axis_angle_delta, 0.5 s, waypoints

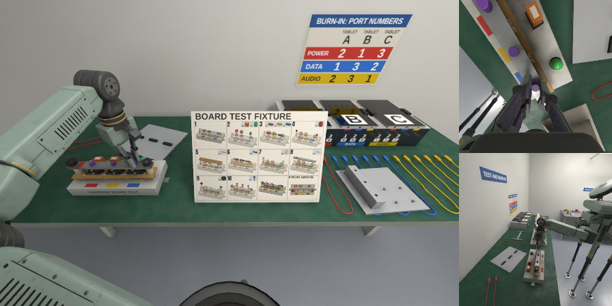R 680 321 123, 1 2 -100, 87 -49 0, 14. Base. Head 0 41. Camera 240 0 536, 75 0 -66, 0 -100 0

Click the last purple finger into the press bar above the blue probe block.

position: 0.1 0.0 -1.2; gripper: 0.0
base: 0.0 0.0 0.0
